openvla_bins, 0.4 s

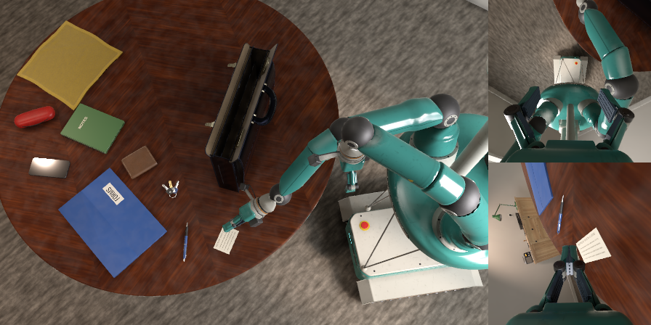R -56 222 1725, -75 52 42, 54 11 83, 0. L 269 24 1343, 7 39 92, -14 -91 40, 96. Camera 2485, -6 -39 -92

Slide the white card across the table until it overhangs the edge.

113 156 152 120 122 134 0 128 128 128 128 128 128 255
